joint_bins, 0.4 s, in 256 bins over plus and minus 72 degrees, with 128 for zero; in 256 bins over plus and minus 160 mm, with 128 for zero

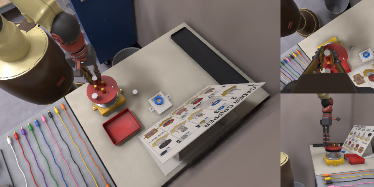R joints -4 -1 33 108 0 40 -120, 480 33 150, 0 0 -100, 83 56 0, 22. Torso joints 253. Base. Camera 851 -189 784, -23 35 -91, 89 45 -5

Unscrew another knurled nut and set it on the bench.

128 128 128 128 128 129 61 1 128 128 128 128
